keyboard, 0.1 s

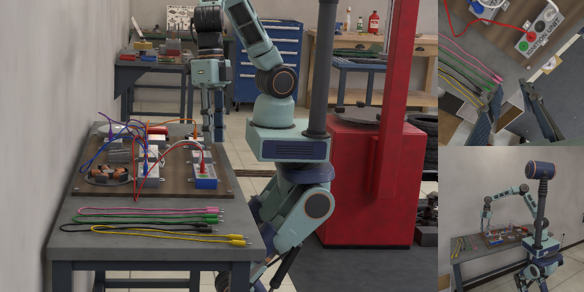R 8 376 1543, 10 98 -18, 51 10 85, 38. Base. Camera 548, 1 25 97, 100 -5 0

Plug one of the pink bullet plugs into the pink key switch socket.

> a4 f2 s7 k2 e1 l3
